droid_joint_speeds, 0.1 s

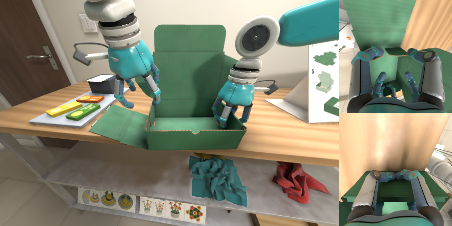R joints 80 33 -84 86 86 -75 -78, 472 -94 31, 0 1 -100, -85 53 1, 12, tips 0 -10 120, 10 0 120, 0 16 120, -16 0 120. L joints 96 50 -95 125 68 -72 -19, 421 144 124, 38 2 -92, 44 87 20, 70, tips 0 42 123, 41 0 123, 0 -42 123, -41 0 123. Torso joints 482. Base. Head 12 32. Camera 164 18 238, 83 18 -53, 21 -98 0

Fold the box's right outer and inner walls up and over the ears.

[0.00, 0.00, 0.00, 0.00, 0.00, 0.00, 0.00, 1.00, 0.000, 0.000, 0.000, 0.000, 0.000, 0.000, 0.000, 0.000, 0.000, 0.000, 0.000, 0.000, -0.20, 0.97, -0.01, 0.27, 0.65, 0.76, -1.07, 0.44, 0.000, 0.000, 0.000, 0.000, 0.000, 0.000, 0.000, 0.000, 0.000, 0.000, 0.000, 0.000, 0.002, 0.000, 0.000, 0.00, 0.00, 0.00]
